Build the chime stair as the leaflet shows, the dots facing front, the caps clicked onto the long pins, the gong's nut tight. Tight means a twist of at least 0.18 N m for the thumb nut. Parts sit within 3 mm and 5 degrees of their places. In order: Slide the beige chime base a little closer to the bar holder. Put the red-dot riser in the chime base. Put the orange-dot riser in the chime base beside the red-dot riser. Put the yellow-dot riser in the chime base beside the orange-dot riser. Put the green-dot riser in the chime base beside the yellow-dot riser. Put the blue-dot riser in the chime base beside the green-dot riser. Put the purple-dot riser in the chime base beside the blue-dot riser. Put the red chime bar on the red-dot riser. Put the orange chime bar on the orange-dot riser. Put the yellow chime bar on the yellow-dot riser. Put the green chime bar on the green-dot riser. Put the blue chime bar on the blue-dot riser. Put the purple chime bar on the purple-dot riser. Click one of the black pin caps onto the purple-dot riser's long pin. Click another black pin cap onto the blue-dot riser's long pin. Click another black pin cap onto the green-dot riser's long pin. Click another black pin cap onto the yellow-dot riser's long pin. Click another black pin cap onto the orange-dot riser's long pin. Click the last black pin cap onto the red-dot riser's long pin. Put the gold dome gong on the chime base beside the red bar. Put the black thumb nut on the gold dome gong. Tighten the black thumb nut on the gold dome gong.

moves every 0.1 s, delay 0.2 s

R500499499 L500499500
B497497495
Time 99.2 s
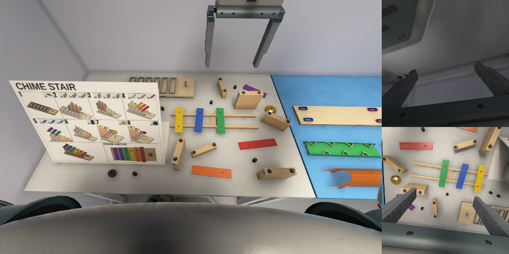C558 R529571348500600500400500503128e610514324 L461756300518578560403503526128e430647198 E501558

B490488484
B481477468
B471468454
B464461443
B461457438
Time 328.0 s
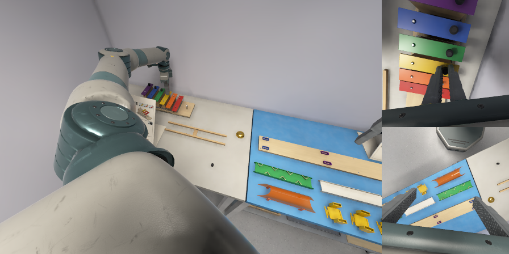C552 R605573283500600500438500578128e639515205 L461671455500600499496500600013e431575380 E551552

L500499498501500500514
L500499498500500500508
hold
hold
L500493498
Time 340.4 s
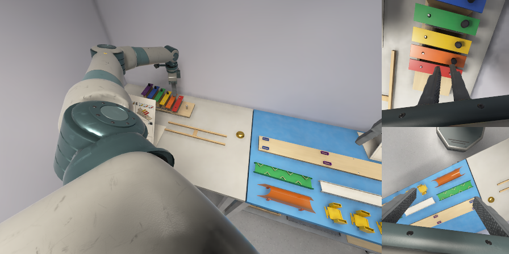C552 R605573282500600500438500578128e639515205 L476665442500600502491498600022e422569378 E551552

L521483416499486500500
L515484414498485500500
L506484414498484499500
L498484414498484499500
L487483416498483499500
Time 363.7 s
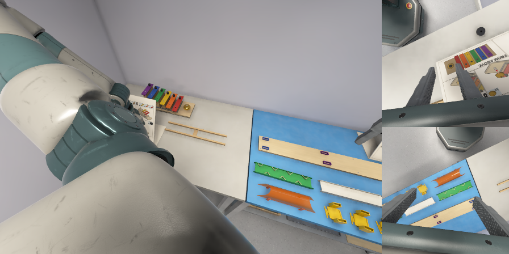C552 R605573283500600500438500578128e640516205 L429657354500600500415500552046e385516344 E551552

L432538510501491501500
L449550508500493501500
L469553505
L485550502
L495538501
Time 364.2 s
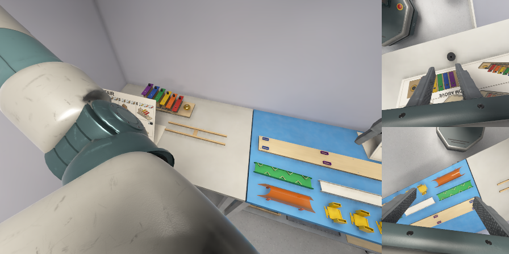C552 R605573283500600500438500578128e640516205 L401671358500600500408500540046e385523348 E551552

L499525499
L500514499
L500506498501500500500
L500502499
hold
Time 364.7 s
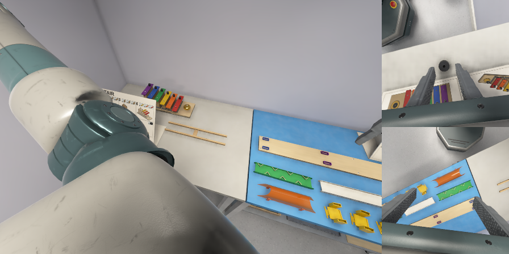C552 R605573283500600500438500578128e640516205 L399684359500600499408500539046e384534351 E551552

hold
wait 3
L501499498
hold
hold
hold
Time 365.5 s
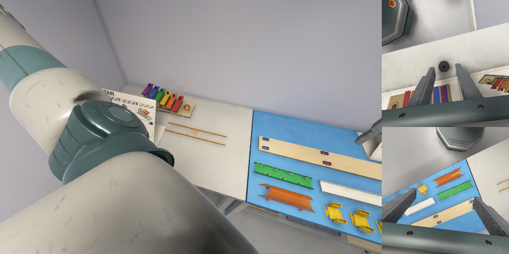C552 R605573283500600500438500578128e640516205 L399685359500600500408500539046e384534350 E551552

L501505498
L501510497
L501516497
L501517498
L501515498
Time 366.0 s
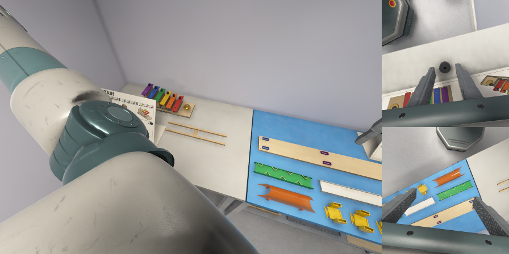C552 R605573283500600500438500578128e640516205 L399688358500600500408500539046e384537351 E551552

L500510498
hold
hold
hold
hold
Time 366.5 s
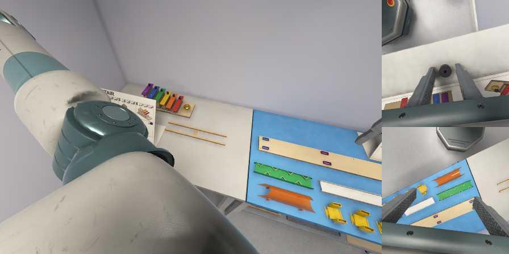C552 R605573283500600500438500578128e640516205 L399692358500600500408500539046e384541352 E551552

L500500499500500500460
L500500499500500500460
L500499499500500500472
hold
hold
hold
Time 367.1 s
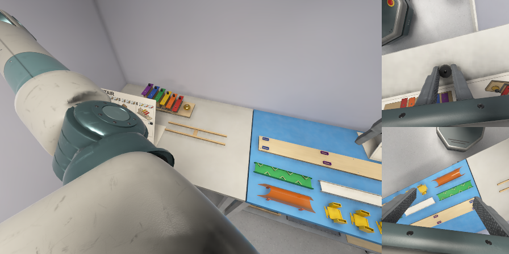C552 R605573283500600500438500578128e640516205 L399692358500600500408500539027e384541352 E551552

L500484499
L502469498e496473490
L511452496500498500500e494459483
L524443494500495500500
L543445491500491500500
L561453489500488500500
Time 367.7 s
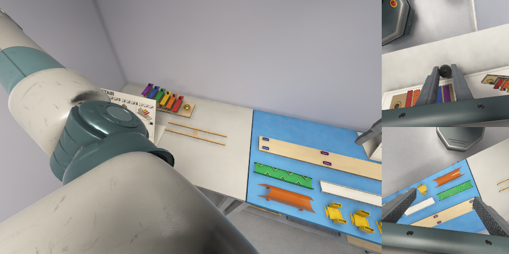C552 R605573283500600500438500578128e640516205 L402680358500600500407500537027e383530347 E551552

L574465490500485499500
L581474493500482499500
L584482497500480499500
L585487502500479500500
L584489509500478500500
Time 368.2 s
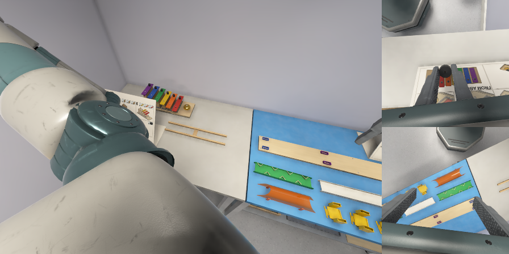C552 R605573283500600500438500578128e640516206 L430666355500600500401500517027e381530345 E551552

L582490516500477500500
L579490524500477499500
L575490532501476499500
L569490542501475500500
L564490550501475500500
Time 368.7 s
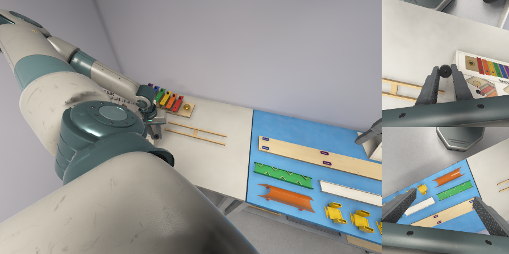C552 R605573283500600500438500578128e639516205 L462662362499600499401499485027e392546361 E551552

L556490558500475500500
L549490564500476499500
L541490570501476499500
L534491575501477499500e537514522
L526492579501478500500
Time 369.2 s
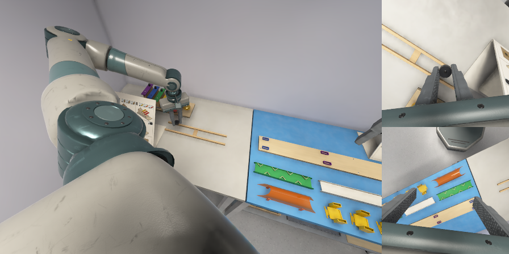C552 R605573283500600500438500578128e639515205 L484659385500600499412499453027e407557372 E551552

L520495582501479500500
L514502583501480500500
L509510582502482500500
L504524574502484500500
L501537561502487500500
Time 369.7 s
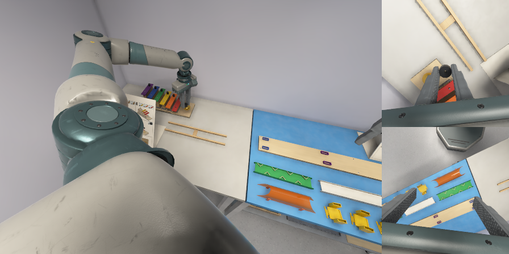C552 R605573282500600500438500578128e639515205 L493659417500600498429499429027e422562379 E551552

L499544541
L499543523
L498534509502498501500
L498522502
L498511500
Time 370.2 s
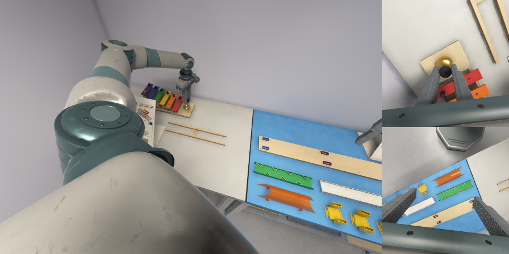C552 R605573282500600500438500578128e639515204 L494674434500600499438499421027e435571382 E551552

L498505499501500500500
hold
hold
hold
hold
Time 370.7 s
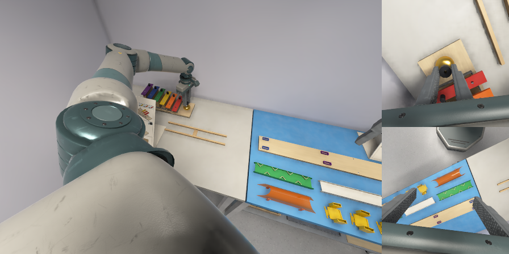C552 R605573282500600500438500578128e639515205 L493677434500600500439500421027e436573382 E551552

L500499499
L500500499
L500502499
L500504498
L500505498
L500506498
hold
L499503499
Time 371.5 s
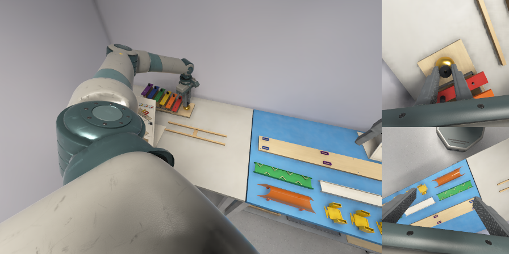C552 R605573282500600500438500578128e639515205 L493679434500600500439500421027e437574382 E551552

hold
hold
hold
L500501499500522500500e504499501
L500501499500544500500
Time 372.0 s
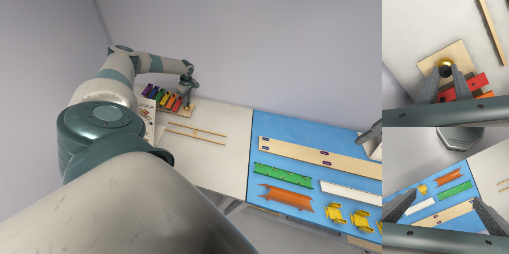C552 R605573283500600500438500578128e639515205 L493680435500600500439500421027e437574383 E551552

L500501499500562500500
L500501499500568500500
L500501499500571500500
L500501499500571500500e503501500
L500501499500572500500
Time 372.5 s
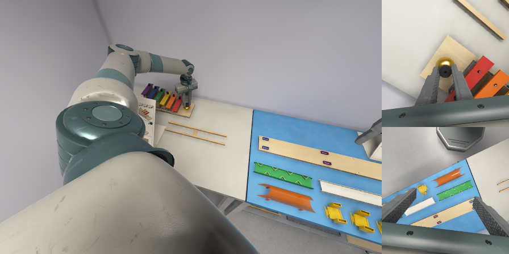C552 R605573283500600500438500578128e639515205 L493680435500600500404500474027e437574383 E551552

L500501499500572500500
L500501499500572500500
L500501499500572500500e506501502
L500501499500572500500
L500501499500572500500
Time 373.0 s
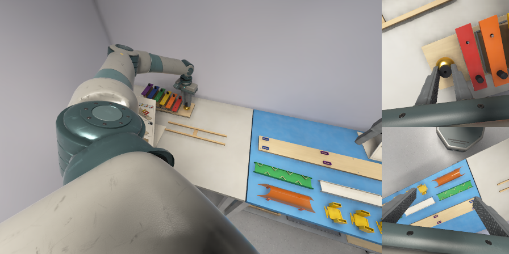C552 R605573283500600500438500578128e639515205 L493680435500600500424500566027e437574383 E551552

L500501499500572500500
L500501499499572500500
L500501499500572500500e504501501
L500501499500570500500
L500501499500557500500
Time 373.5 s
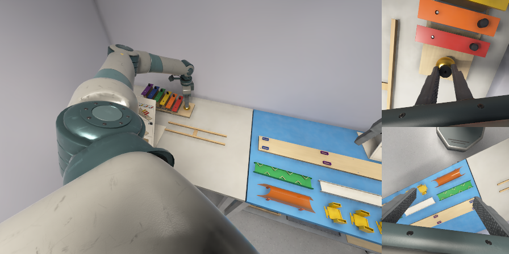C552 R605574283500600500438500578128e639516205 L493680435500600500513500599027e437574383 E551552

L500501499500543500500
L500501499500532500500
L500501499500527500500
L500501499500525500500
L500501499500525500500
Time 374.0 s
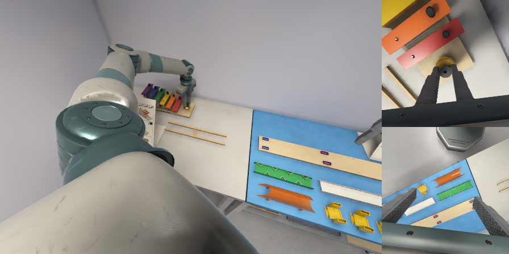C552 R605573283500600500438500578128e639515205 L493680435500600500572500569027e437574383 E551552

L500501499500524500500
L500501499500524500500
L500501499500524500500
L500501499500524500500e506500502
L500501499500524500500
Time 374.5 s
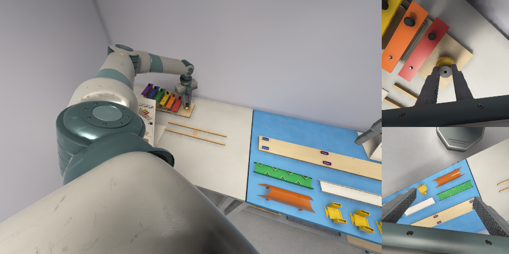C552 R605573283500600500438500578128e639515205 L493680435500600500591500542027e437574383 E551552

L500501499500527500500
L500501499500539500500
L500501499500550500500
L500501499500549500500
L500501499500540500500
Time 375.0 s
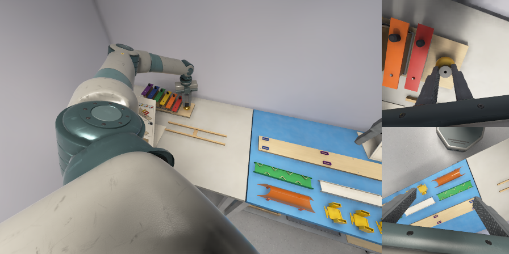C552 R605573283500600500438500578128e639515205 L493680435500600500600500502027e438574383 E551552

L500501499500532500500
L500501499500527500500
L500501499500525500500
L500501499500523500500
L500501499500517500500
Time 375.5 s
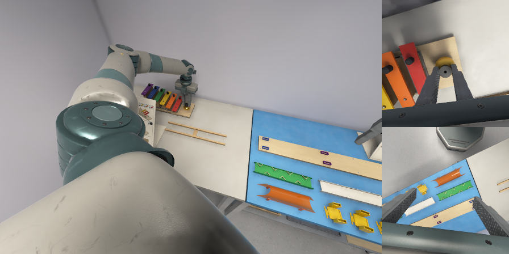C552 R605573283500600500438500578128e639515205 L493680435500600500588500453027e437574383 E551552

hold
hold
hold
hold
hold
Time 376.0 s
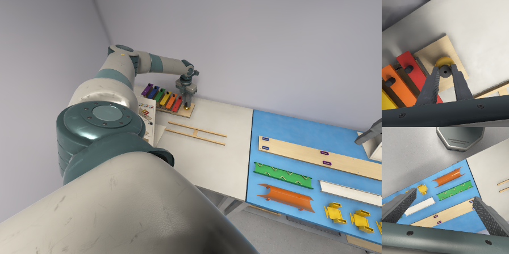C552 R605573283500600500438500578128e639515205 L493680435500600500578500438027e437574383 E551552

L500499499
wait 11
L500499499500500500514
L500499499500500500510
hold
hold
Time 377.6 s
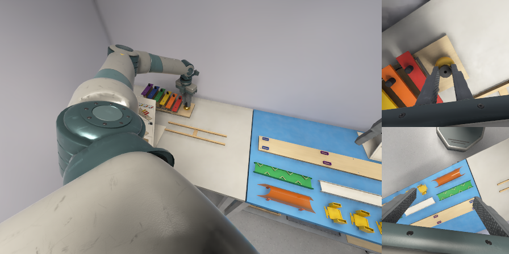C552 R605573282500600500438500578128e639515205 L493680435500600500578500438041e437574383 E551552

L499498498500498500500
L499499498500480500500
L499500498500457500500
L500501498500439500500
L500500499500430501500
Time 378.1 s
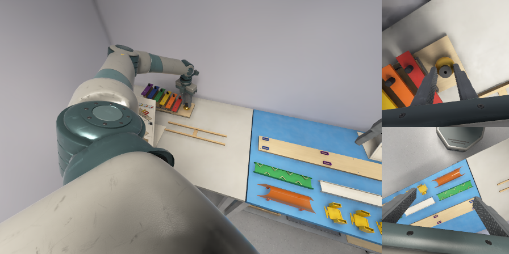C552 R605573282500600500438500578128e639515205 L493680435500600500584500446037e437574382 E551552

L500499499500427501500e505501501
L500499499500426501500
L500498498500426500500
L500498498500426500500
L499498498500426500500
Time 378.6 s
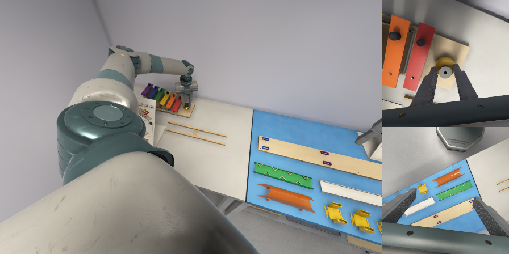C552 R605573282500600500438500578128e639515205 L493681435500600499592501538037e437575382 E551552

L500499499500425500500e504501501
L500499499500425501500
L500498499500425501500
L500498499500426500500
L500498498500426500500
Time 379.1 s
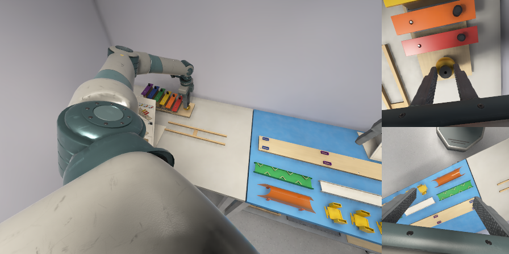C552 R605573282500600500438500578128e639515205 L493681434500600499515501599037e437575382 E551552

L499499498500426500500e503501501
L500499498500426500500
L500499499500425500500
L500498499500425500500
L500498499500425500500
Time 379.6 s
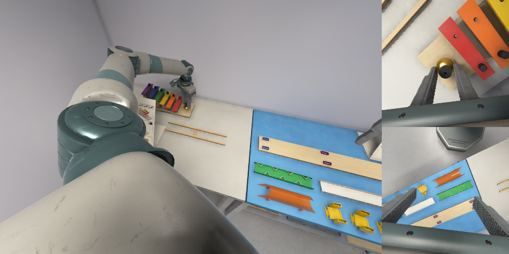C552 R605573282500600500438500578128e639515205 L493681434500600500423501564037e437575382 E551552

L500498499500426500500e504501501
L499499498500426500500
L500499498500426500500
L500498498500426500500
L500498499500426500500e505501501
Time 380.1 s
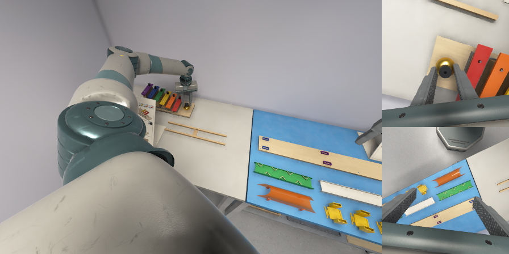C552 R605573282500600500438500578128e639515205 L493681434500600500406500467037e437575382 E551552

L500498499500425500500
L500499499500425500500
L500499498500425500500
L499499498500428500500
L499498499500446500500
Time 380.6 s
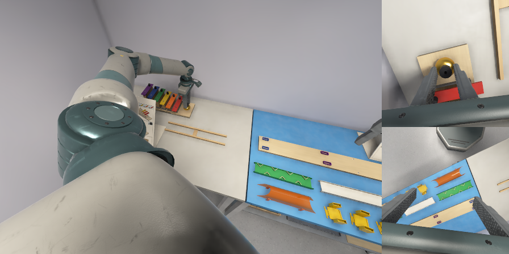C552 R605574282500600500438500578128e639516205 L493681435500600500480500402037e437576382 E551552

hold
L500498499
L500499498500496500463
hold
hold
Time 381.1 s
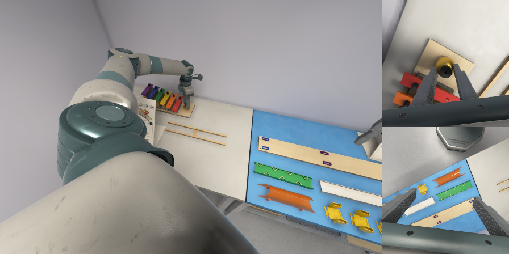C552 R605574282500600500438500578128e639516205 L493681435500600500536500407032e437576382 E551552

hold
L500499499500503500500
L500499499500521500500e504498501
L500499499500543500500
L500499499500561500500
L500499499500569500500
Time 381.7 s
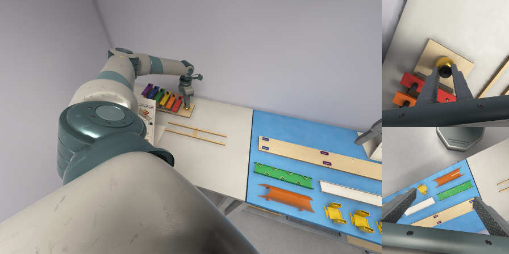C552 R605574282500600500438500578128e639516205 L493681435500600500526500403027e437576382 E551552

L500499499500572499500
L500499499500574499500e503499501
L500499499500574499500
L500499499500575500500
L500499498500574500500
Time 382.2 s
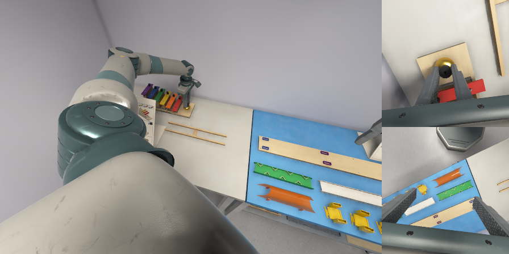C552 R605573282500600500438500578128e639515205 L493681435500600500436500423027e437575382 E551552

L500499498500575499500
L500499498500574499500e502500500
L500499498500575499500
L500499498500574499500
L500499498500575499500
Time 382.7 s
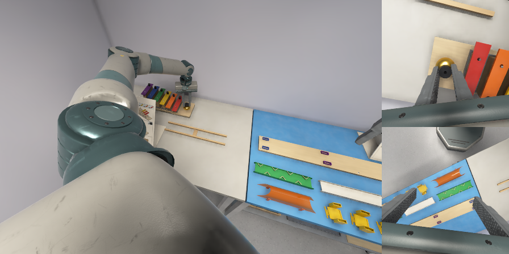C552 R605573282500600500438500578128e639515205 L493681434500600500401500515027e437575382 E551552

L500499498500574499500e503500501
L500499498500575499500
L500499498500574499500
L500499498499575499500
L500499498499574500500
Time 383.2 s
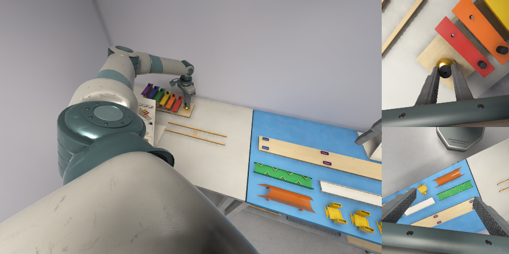C552 R605573282500600500438500578128e639515205 L493681435500600500462500592027e437575382 E551552

L500499498500575500500e506500502
L500499498500574500500
L500499498500575500500
L500499498500575500500
L500499499500575500500
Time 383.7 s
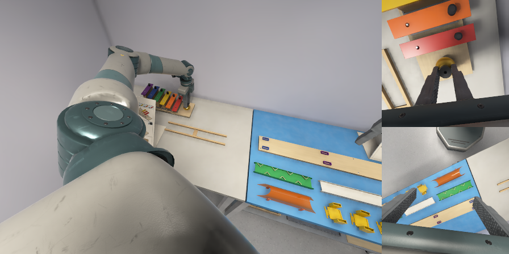C552 R605573282500600500438500578128e639515205 L493681434500600500559500581027e437575382 E551552

L500499499500574500500
L500499499500574500500e505500501
L500499499500574500500
L500499499500572500500
L500499499500554500500
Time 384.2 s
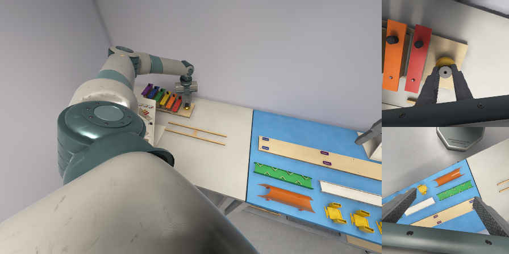C552 R605574282500600500438500578128e639515205 L493681435500600500600500491027e437575382 E551552

L500499499500532500500
hold
hold
hold
hold
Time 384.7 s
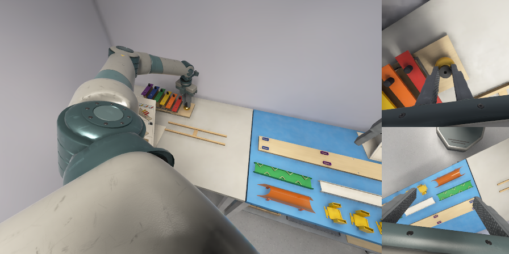C552 R605574282500600500438500578128e639516205 L493681435500600500579500438027e437575382 E551552

L500499499500500500514
L500499499500500500510
L500498498500498500500
L499498498500479500500
L499498498500457500500
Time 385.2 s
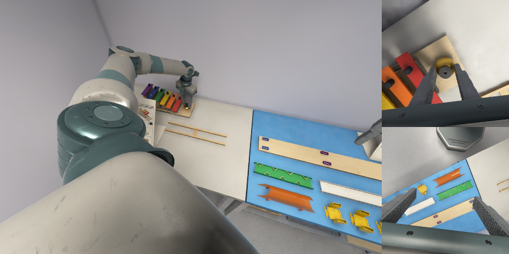C552 R605574282500600500438500578128e639516205 L493681435500600500578500438037e438575382 E551552

L499498498500439500500e504500502
L500498499500430500500
L500498499500427500500
L500498499500426500500
L499499498500426501500
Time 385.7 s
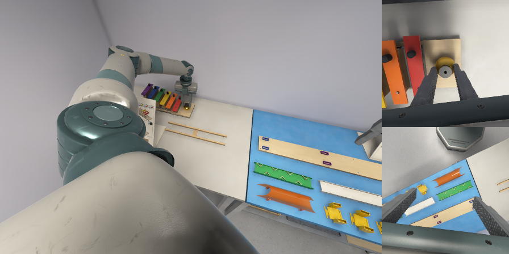C552 R605573282500600500438500578128e639515205 L493681434500600500600500498037e437575382 E551552

L500499498500426501500
L500499499500426501500e506501501
L500498499500425500500
L500498499500425500500
L500498498500425500500
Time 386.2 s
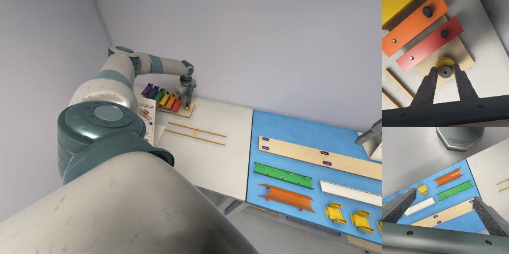C552 R605573282500600500438500578128e639515205 L493681434500600499553501584037e437575382 E551552

L500499498500426500500
L499499499500426501500e505501501
L499498499500426501500
L500498499500425500500
L500498498500425500500
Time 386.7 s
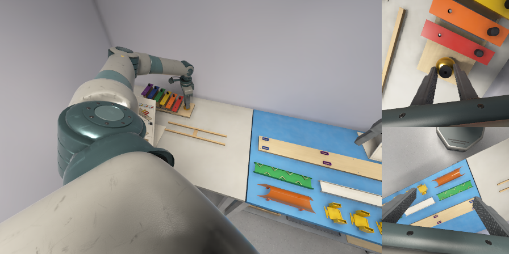C552 R605574282500600500438500578128e639515205 L493681434500600500455500589037e437575382 E551552

L500499498500425500500
L500498498500426500500e505501502
L500499499500426500500
L500498499500426500500
L500498499500425500500
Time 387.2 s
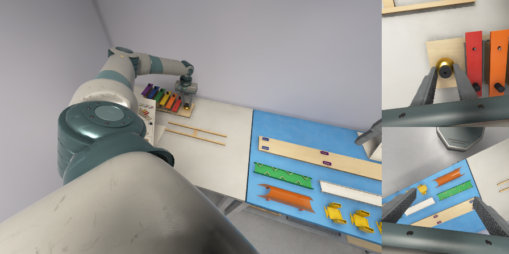C552 R605574282500600500438500578128e639516205 L493681434500600500400500507037e437575382 E551552

L500498498500425500500
L499499498500425500500e503500501
L499499498500426500500
L500498499500426500500
L500498499500426501500
